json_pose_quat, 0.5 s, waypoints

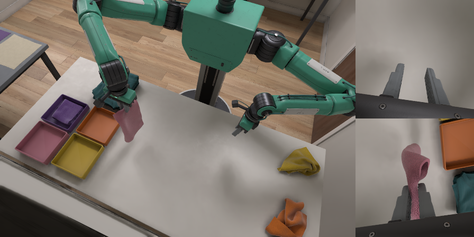R 612 -207 315, 0 0 -100, -1 -100 0, 12. L 433 255 182, 15 -21 -97, -97 14 -18, 34. Base. Camera 965 154 1049, -47 -17 -86, -41 91 4
{"right": {"position": [0.612, -0.207, 0.315], "rotation": [0.002, 1.000, -0.006, 0.001], "gripper": 0.012}, "left": {"position": [0.433, 0.255, 0.182], "rotation": [0.011, 0.644, -0.754, 0.127], "gripper": 0.034}, "base": [0.000, 0.000, 0.000]}

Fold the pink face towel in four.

{"right": {"position": [0.612, -0.208, 0.315], "gripper": 0.008}, "left": {"rotation": [0.010, 0.645, -0.754, 0.126]}, "base": [-0.007, 0.102, -0.001]}
